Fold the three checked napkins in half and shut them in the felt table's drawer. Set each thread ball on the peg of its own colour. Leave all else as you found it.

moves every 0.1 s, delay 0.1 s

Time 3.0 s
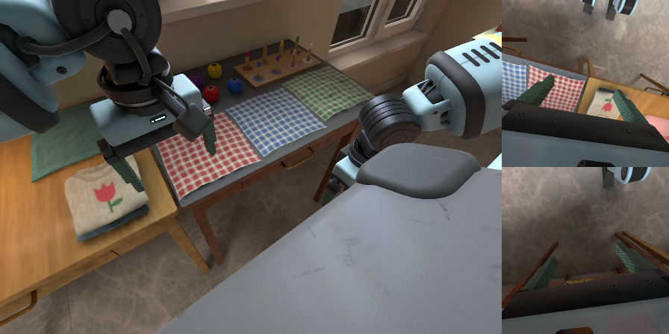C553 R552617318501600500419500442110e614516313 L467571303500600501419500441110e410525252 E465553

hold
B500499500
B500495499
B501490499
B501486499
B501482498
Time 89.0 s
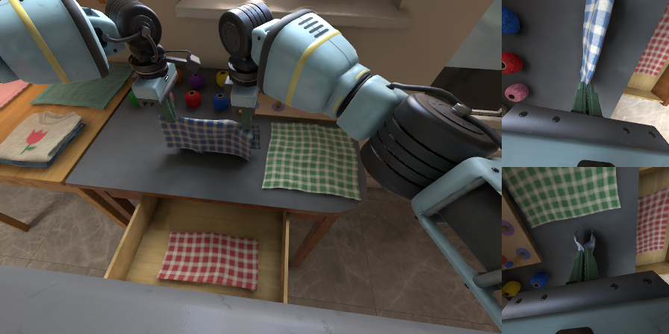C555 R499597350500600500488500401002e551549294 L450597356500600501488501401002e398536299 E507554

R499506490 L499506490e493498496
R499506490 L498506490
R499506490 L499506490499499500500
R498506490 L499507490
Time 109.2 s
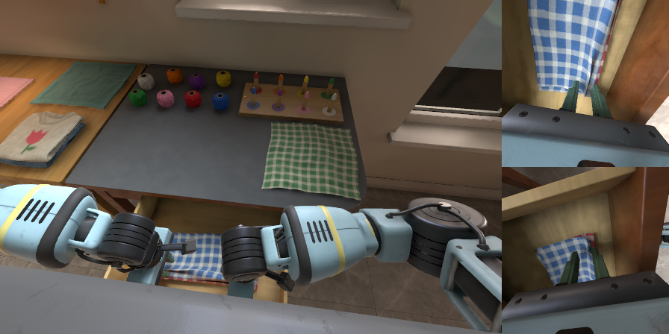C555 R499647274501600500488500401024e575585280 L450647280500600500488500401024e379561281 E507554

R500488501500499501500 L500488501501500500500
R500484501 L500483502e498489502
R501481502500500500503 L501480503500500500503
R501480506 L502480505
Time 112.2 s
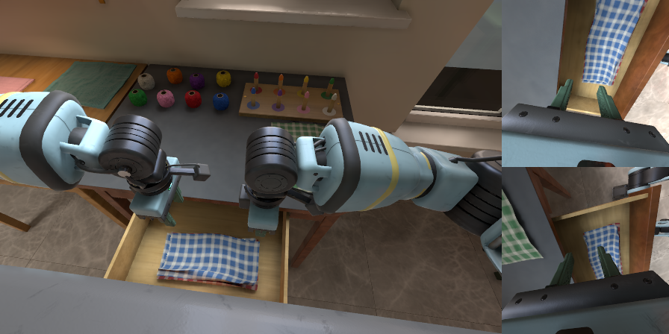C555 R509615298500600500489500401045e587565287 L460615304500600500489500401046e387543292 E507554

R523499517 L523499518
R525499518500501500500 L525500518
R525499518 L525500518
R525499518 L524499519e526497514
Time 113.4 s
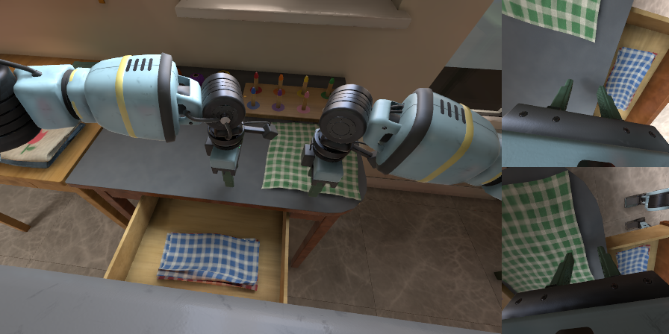C555 R541614322499600500487500401045e607559280 L492613329500600500486500401046e421544308 E507554

R525499518 L524499519
R525499518 L524500519500501500500
R525499518 L525499519
R524499518 L525499518
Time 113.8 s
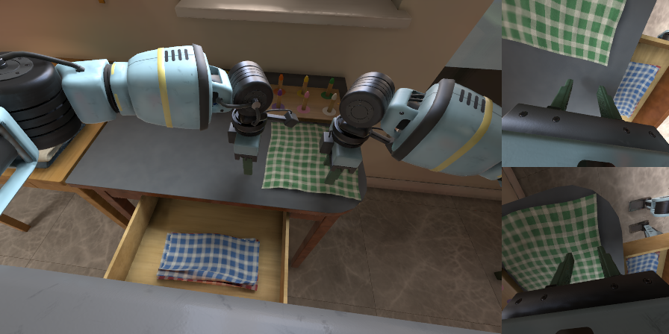C555 R552613330500600500486500401045e610558278 L503613337500600500485500401046e435545309 E507554

R524499518500501500500 L524499518
R524501518 L524501519
R523504518 L523503519500501499500
R520510518 L520510518
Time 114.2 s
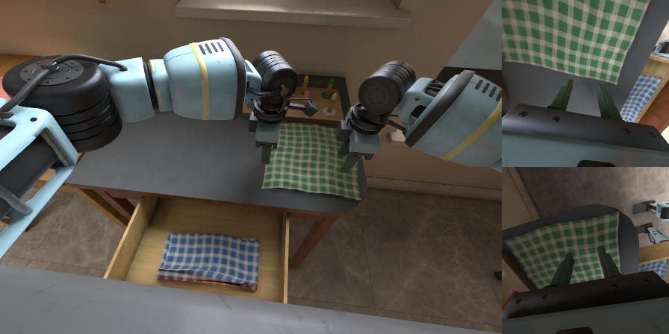C555 R563613338500600499485499401045e611557278 L513613346500600500485500401046e449547308 E507554

R516515518 L516515518
R512516515 L513516515501500500500
R508513511 L509513512
R505509507 L506509508
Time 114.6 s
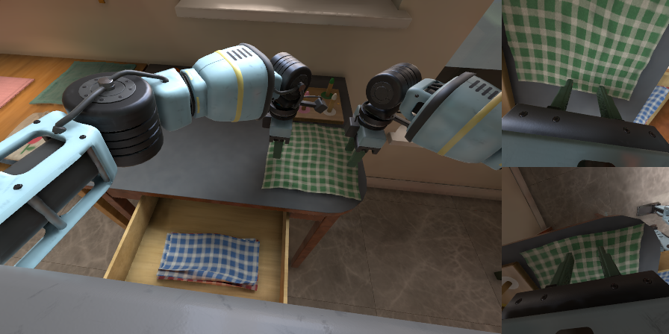C555 R569619345500600499485499401045e608559279 L520619352500600499484499401046e462551305 E507554

R504505505 L504505505
R502503502e500497501 L502503502
hold
R500499500
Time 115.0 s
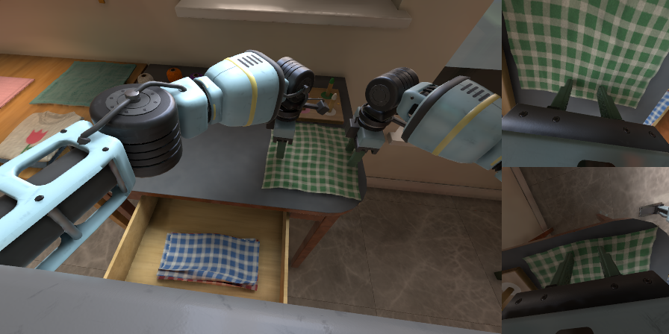C555 R571622347500600500485500401045e608559279 L521621354500600500484500401046e466552303 E507554

hold
R500500500 L499501501
R498503500 L498503501
R496507499 L497506501
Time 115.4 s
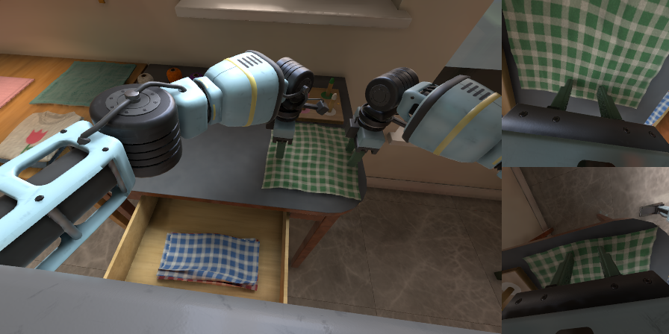C555 R571622347500600500485500401045e607559279 L521622355500600500484500401046e465552304 E507554

R497507499 L497506501
R499504500 L499504501
R500503501 L500503500
R500503500 L500503500
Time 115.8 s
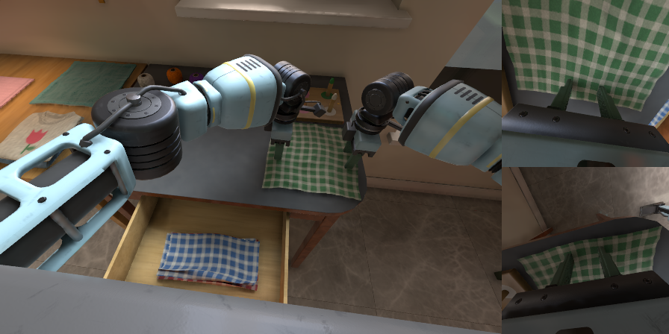C555 R570624347500600500485500401045e607560279 L520624355500600500484500401046e465554303 E507554

R500503500 L500503500
R500504500 L500503500
L500503500
R500504500500500500497 L500504500500500500496
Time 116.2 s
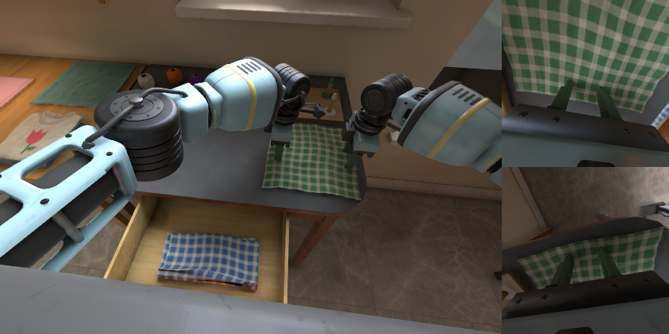C555 R570625347500600500485500401045e606560280 L520625355500600500484500401046e466554303 E507554

hold
hold
R500504500
R500504500500501500495 L500504500499500500495
hold
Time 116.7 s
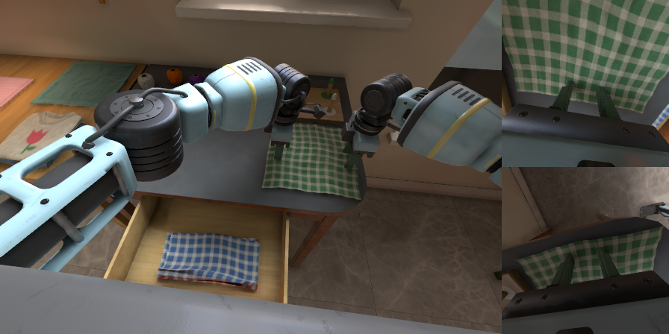C555 R570625347500600500485500401038e606561280 L520625355500600501484501401038e466554303 E507554

R500504500501500500495 L500504499500500500495
hold
R500504501500500501495 L500504499499500500496
hold
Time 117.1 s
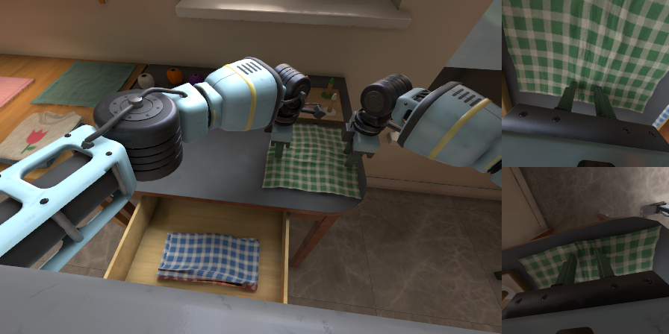C555 R570625347500600500485500401030e607561280 L520625355500600501484501401030e466554303 E507554

R501503501500500500495 L500503500499500500495
L500504500
R501504501500500500496 L500504500500500500495
hold
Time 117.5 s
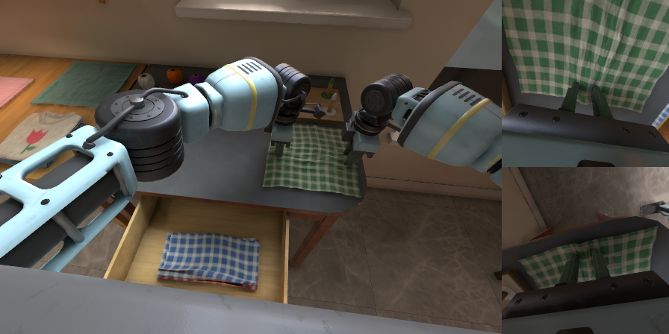C555 R570625347500600500485500401021e607561280 L520625355500600501484500401021e466554303 E507554

R500504500500500500495 L500503499499500500495
hold
R501504500500500500495 L500504500499500500496
hold
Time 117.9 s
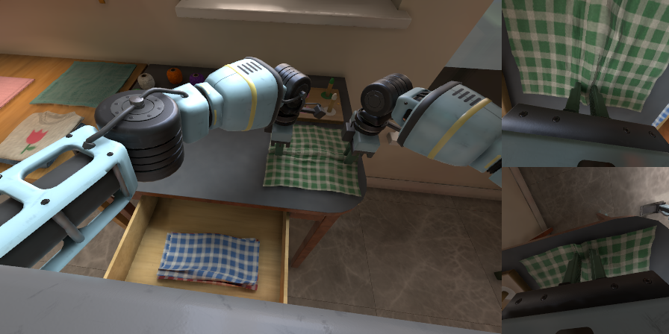C555 R570625347500600500485500401013e607561280 L520625355500600500484500401013e466554303 E507554

R501504500500500500497 L500504499500500500496
hold
R501504500500500500497
hold
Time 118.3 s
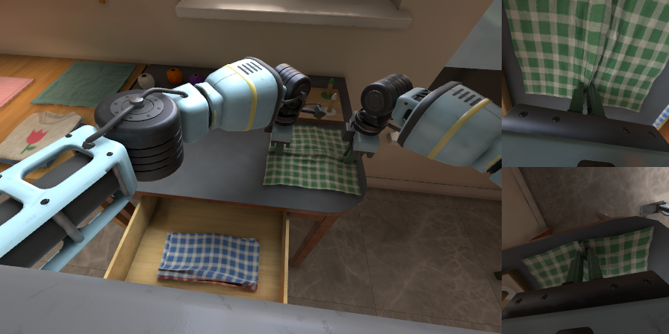C555 R570625347500600500485500401005e607561280 L520625355500600501484501401009e466554303 E507554

L500504499499500500497
hold
R501504500500500500495
hold
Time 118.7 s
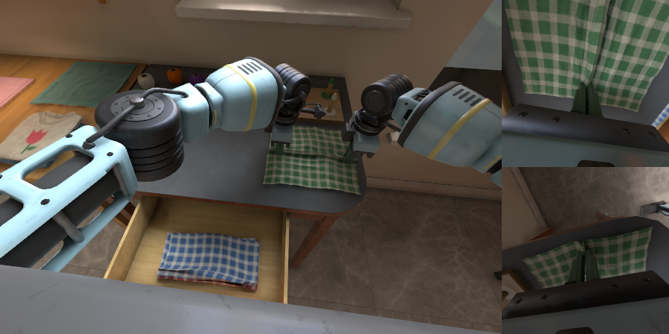C555 R570625347500600500485500401002e607561280 L520625355500600500484500401003e466554303 E507554

hold
hold
hold
R500505500
hold
R501504500
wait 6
R500505500
hold
R501504500
hold
hold
hold
hold
hold
R500505500
hold
R501504500
L500504500
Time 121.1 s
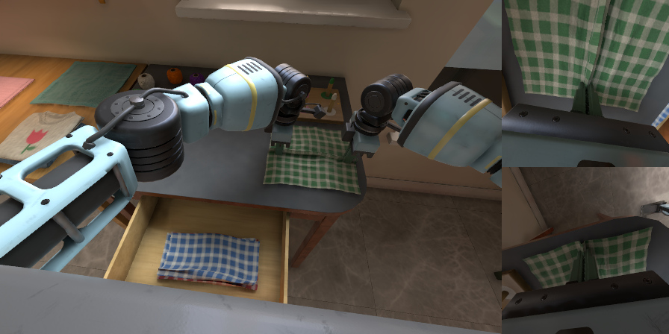C555 R570625347500600500484500401002e607561280 L520625355500600500484500401003e466554303 E507554

hold
hold
hold
hold
R500505500
hold
hold
R501504500
hold
hold
hold
hold
hold
R500505500
hold
hold
R501504500
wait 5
R500505500
hold
hold
R501504500
hold
hold
hold
hold
R500503500 L500502500
R500502500 L500501500
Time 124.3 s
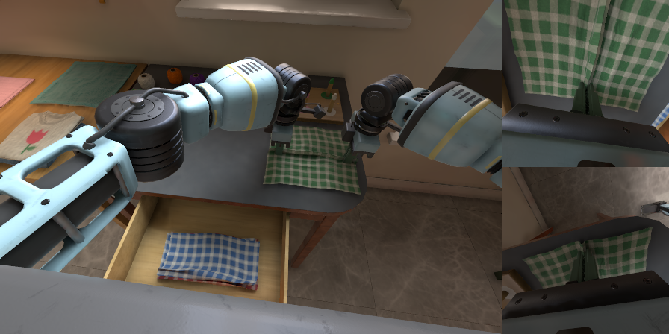C555 R570625347500600500484500401002e607561280 L520625355500600500484500401002e466554303 E507554

R501498500 L500497500
R501494500 L500493500
R500489500 L499489500500500500495
R500486500 L499486500
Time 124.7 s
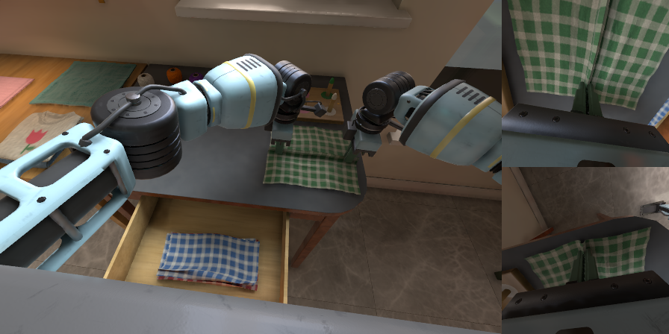C555 R570622347500600500485500401002e607560279 L520622355500600500484500401002e465552304 E507554

R500485500 L500485500
R500485500 L500486500
R500486500 L500485500
R500486500 L500485500
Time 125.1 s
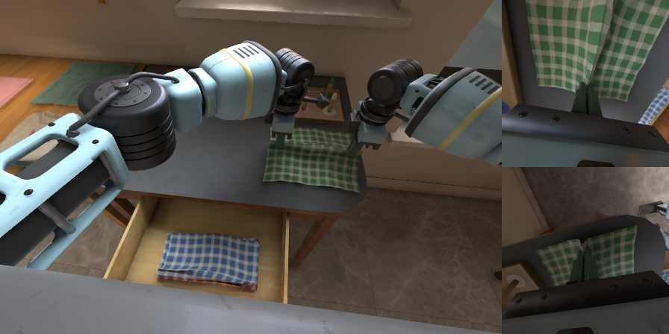C555 R570615347500600500485500401002e608557279 L520615355500600500484500401002e463549305 E507554

R500486500 L499486500
R500486500 L499486500
R500486500 L500485500
R501485500 L500485500
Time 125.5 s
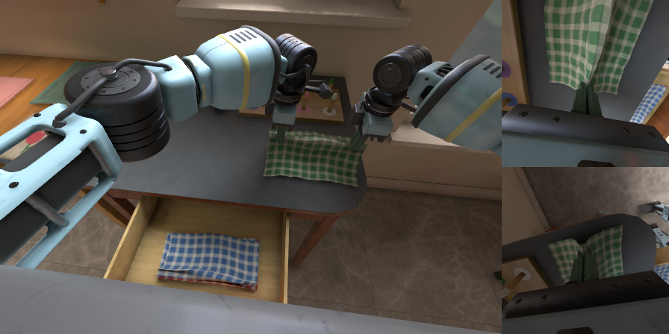C555 R569609347500600500484500401002e609554280 L520609355500600500484500401002e462545306 E507554

R501485500 L500485500
R500486500 L499486500
R499486500 L499486500
R500486500 L500486500
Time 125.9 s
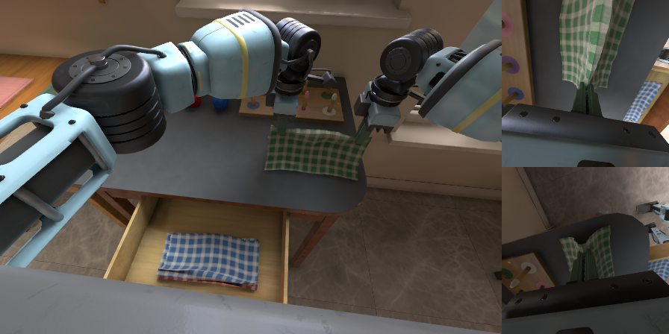C555 R569602347500600500484500401002e609552280 L520602355500600500484500401002e461542306 E507554

R500485500e501490501 L500486500
R500485500 L499486499
R500486500 L499485500
R500487500 L500485501
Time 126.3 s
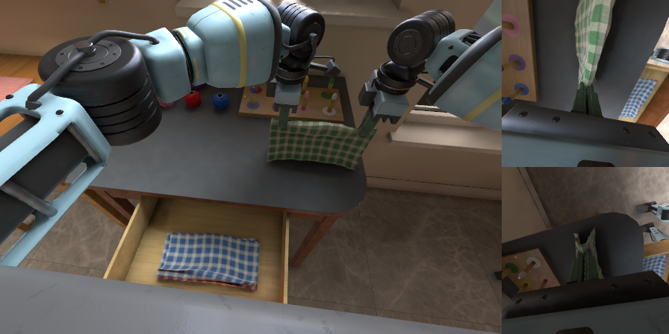C555 R569596347500600500484500401002e609548280 L520595355500600500484500401002e460538306 E507554

R500488500 L500488500
R501490500 L500491500
R500494500 L500494500
R500497500 L500497500
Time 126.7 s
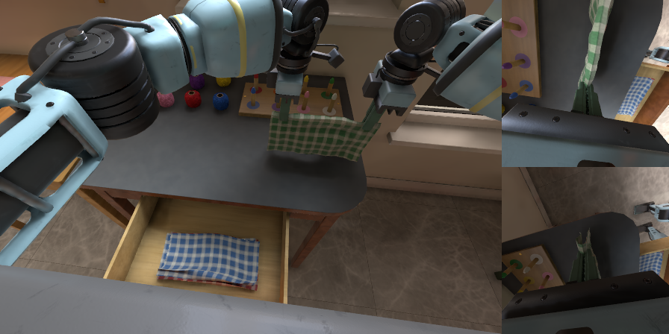C555 R569591347500600500484500401002e609546281 L520591355500600500484500401002e461536306 E507554

L499499500
hold
hold
L500500500
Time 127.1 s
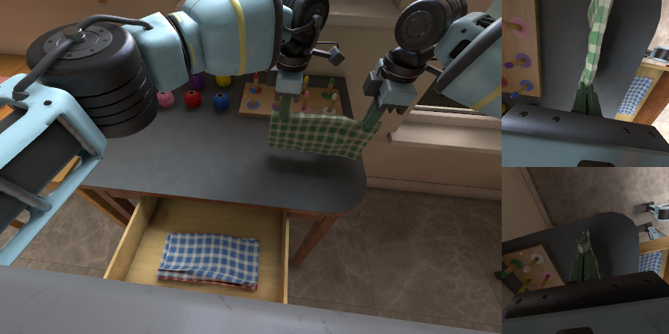C555 R569591347500600500484500401002e609546281 L520591355500600500484500401002e460536306 E507554

hold
hold
hold
hold
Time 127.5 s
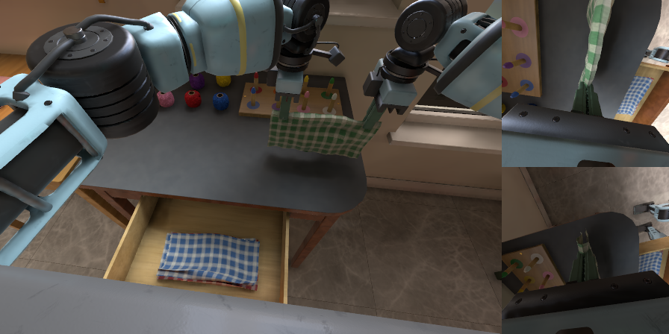C555 R569591347500600500484500401002e609546281 L520591355500600500484500401002e461536306 E507554

hold
hold
hold
hold
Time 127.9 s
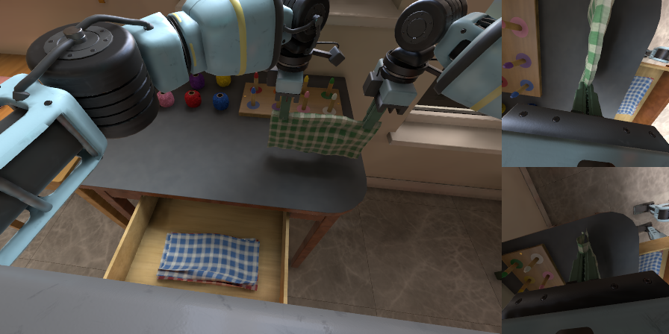C555 R569591347500600500484500401002e609546281 L520591355500600500484500401002e461536306 E507554

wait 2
R499499498 L498500498
R497499496500499500500 L496500496
R494499493 L493499493
R491500489 L491499489500499500500
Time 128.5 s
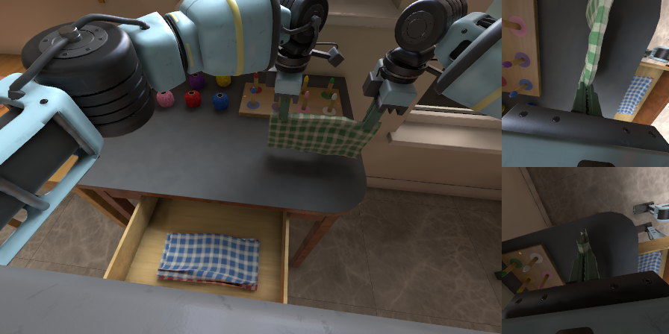C555 R568591346500600500485500401002e610546280 L519591353500600500484500401002e457536307 E507554

R488500485 L488499484
R485499482500499499500 L485499481
R484498480 L483499480499499500500
R484499480499499500500 L483499480
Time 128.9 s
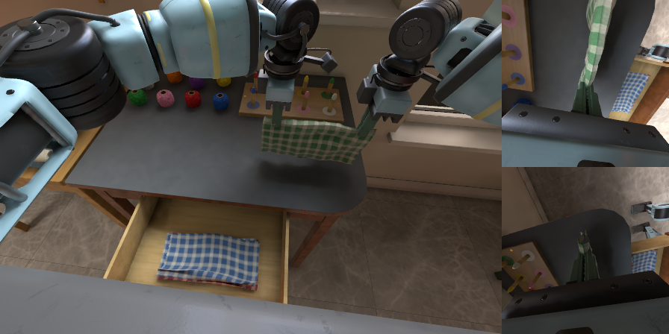C555 R563591339500600501486501401002e611547279 L513590346500600501486501401002e444535309 E507554

R484499481e502500498 L484499480
R484499481500499500500e502497499 L484499480500499501500
R484499481500499500500 L484499480
R484499481499499500500 L484499480
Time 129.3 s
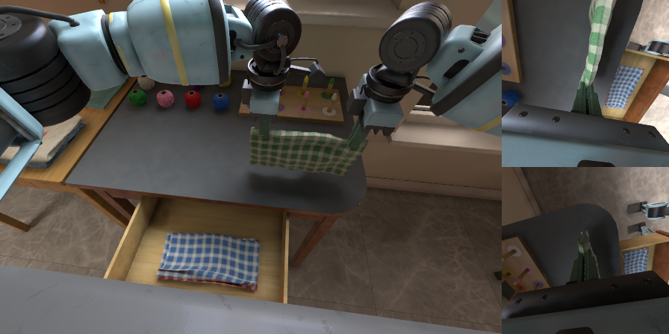C555 R555591330500600501487501401002e612547278 L506590337500600501487501401002e434535309 E507554

R483498482 L484499480499499500500
R482499482500499500500 L483500481
R481499484 L482500483
R480500486 L480499485
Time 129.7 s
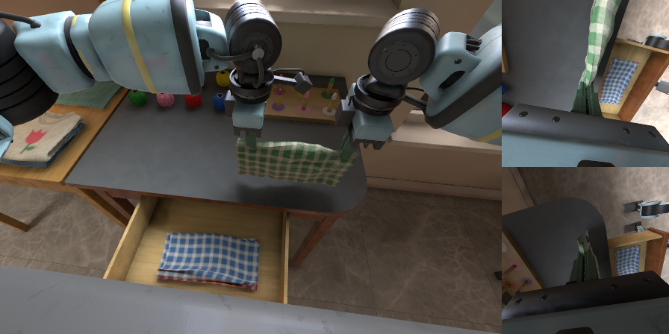C555 R548590322501600500488500401002e611548279 L499590329500600500488500401002e424534308 E507554

R479501489 L479500488
R477501491 L478501490500499500500
R476501492 L476501491e475496493
R476501492 L476501492
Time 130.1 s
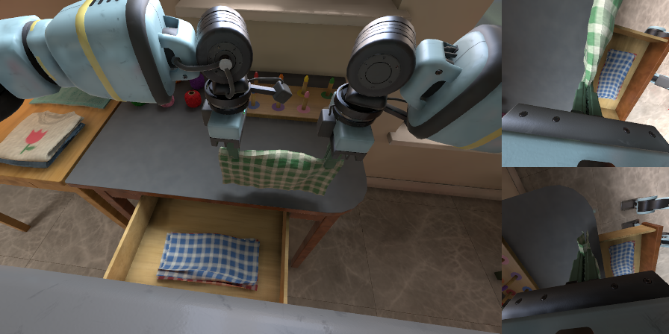C555 R538590317501600500489500401002e605548283 L490590323500600500489500401002e413533305 E507554

R477501491 L476501492
R477501491 L476501492
R476500492 L476500492
R476501492 L475501492
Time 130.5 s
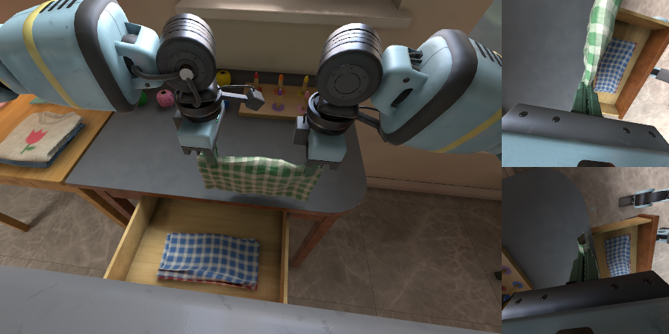C555 R528590313501600500489501401002e598549287 L479590319500600500489500401002e403534301 E507554

R476501492 L475501492
R476501492499499501500 L476501493
R477502493e482498507 L477501493
R478503493500500500500 L477502493
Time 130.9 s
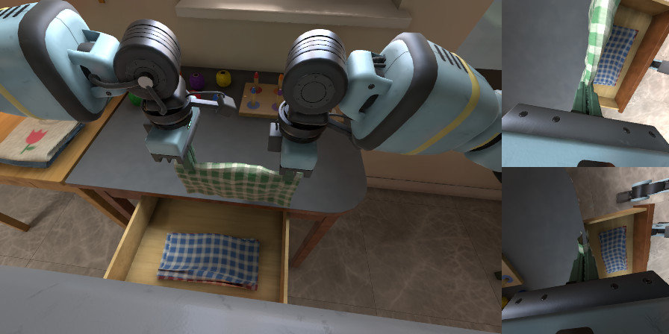C555 R517591310500600500489500401002e590549290 L468591316500600500489500401002e393535296 E507554

R480505494 L479505493
R483508495 L482508494
R487514497 L486513497
R491518498 L489518499
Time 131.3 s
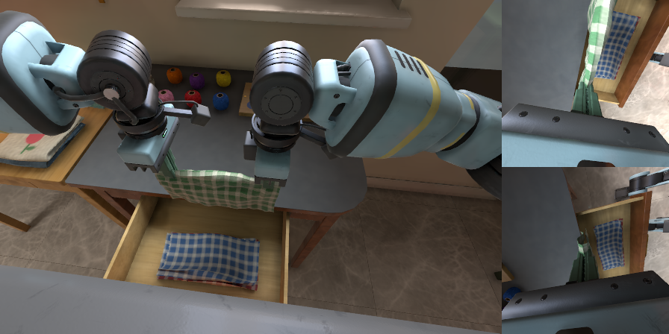C555 R509594307500600500489500401002e583551292 L460593313500600500489500401002e385537291 E507554

R493521499 L492522499e496507496
R495523500 L494524500e496506497
R496525501 L495524501
R496525501 L495525501
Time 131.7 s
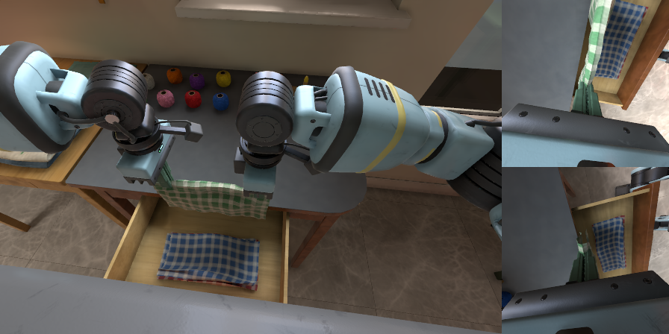C555 R506604307500600500489500401002e581557291 L456604313500600500489500401002e383541289 E507554

R496524500 L495525501
R496524501 L495524500
R497521501 L496520501
R498516500 L497516501
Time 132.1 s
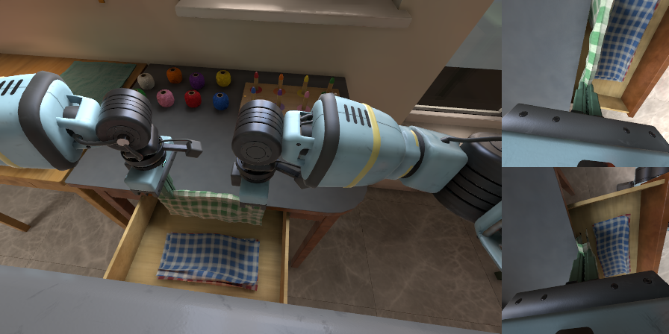C555 R504614307500600500489500401002e579562290 L454614313500600500489500401002e383545288 E507554

R499511500 L498511500
R499506500 L499506500
L499503500
hold
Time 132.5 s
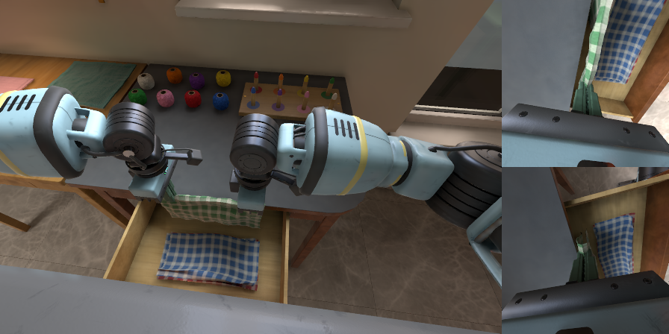C555 R503618307500600500489500401002e578564290 L454618313500600500489500401002e383547288 E507554

hold
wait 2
R501501500 L500501500
R500503500 L500502500
R500505499 L499504499
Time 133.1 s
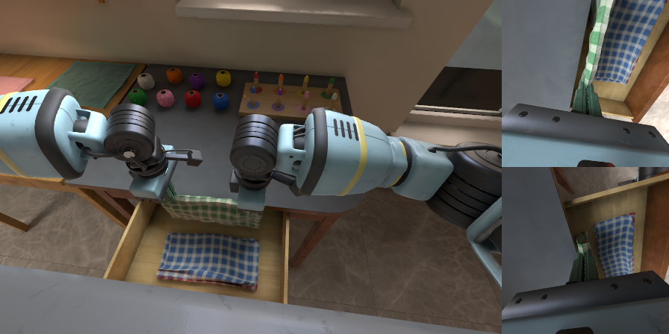C555 R503619307500600500489500401002e578564290 L454619313500600500489500401002e383547288 E507554

R500506498 L499505498
R500507497 L499507496
R500508496500501500500 L499508495
R499507494 L499508494
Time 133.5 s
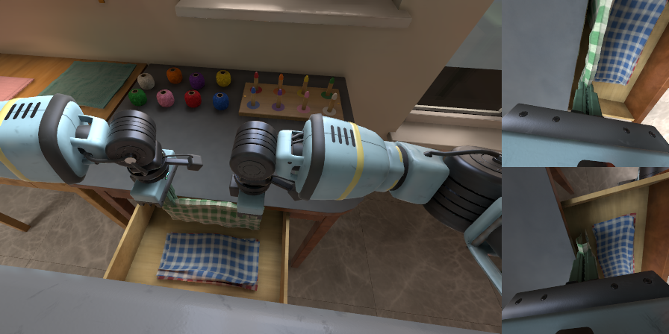C555 R503622306500600500489500401002e578566289 L453622312500600500489500401002e382549288 E507554

R499507492 L499507493
R499506491e500501499 L498506491
R499505491e501501499 L498505490
R499504491e500502499 L498505491
